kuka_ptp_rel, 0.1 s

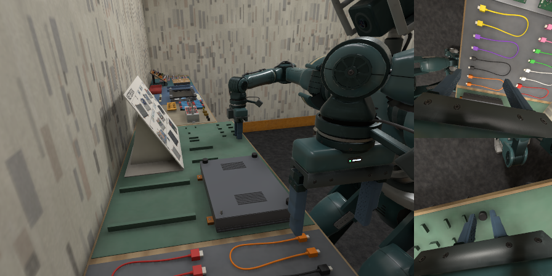R joints 100 95 -102 127 88 -88 33, 307 -393 17, 0 1 -100, 0 100 1, 30. L joints 140 69 -123 117 -68 95 134, 366 314 159, 0 -1 -100, 100 -1 0, 90. Torso joints 267. Base. Camera 570 576 407, -12 -92 -37, -99 15 -5

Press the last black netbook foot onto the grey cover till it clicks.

; hold
